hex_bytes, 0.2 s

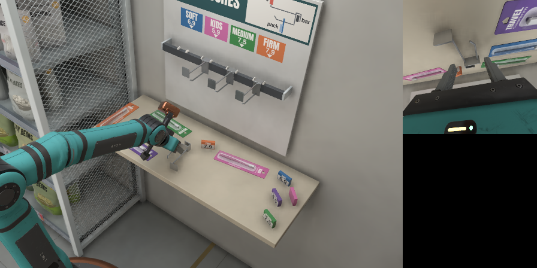R -69 1046 1137, 31 81 51, -85 -1 53, 64. Camera 1111, 2 65 76, 100 -4 0

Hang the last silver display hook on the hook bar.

8087FC8048008008006B8
